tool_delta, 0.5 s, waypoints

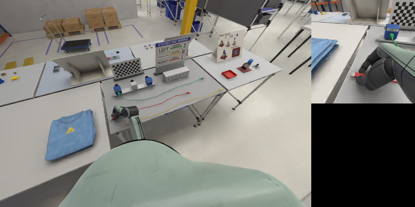R -329 731 398, -53 82 -21, -35 2 94, 0, tips 21 42 148, 25 69 150, 8 53 80, -14 50 71. Base. Head -20 54. Camera 748, 0 81 59, 100 0 0

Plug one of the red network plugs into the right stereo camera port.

R502511452494500508499t501510497i499489497m500501496r500501496
